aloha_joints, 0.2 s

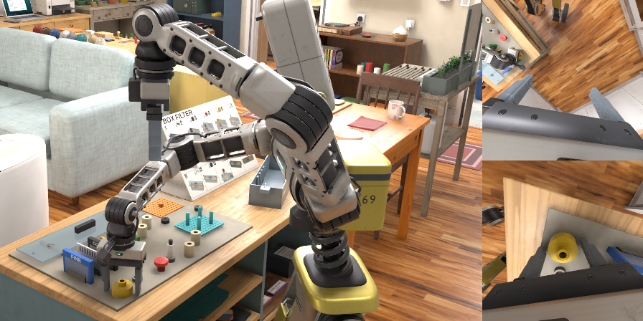R joints 73 18 -93 78 -104 79 -16, 476 -56 25, 0 0 -100, 98 -20 0, 68. L joints 154 36 -123 77 -44 112 -145, 392 242 512, 0 0 -100, 0 100 0, 110. Torso joints 446. Base. Camera 382 1289 878, -13 -93 -35, -99 12 5
[2.693, 0.622, -2.143, 1.344, -0.771, 1.946, -2.530, 1.00, 1.279, 0.315, -1.628, 1.365, -1.818, 1.373, -0.287, 0.61, 0.446, 0.000, 0.000, 0.000]

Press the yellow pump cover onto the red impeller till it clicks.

[2.693, 0.622, -2.143, 1.343, -0.772, 1.946, -2.530, 1.00, 1.279, 0.315, -1.628, 1.364, -1.817, 1.373, -0.287, 0.25, 0.446, 0.000, 0.000, 0.000]
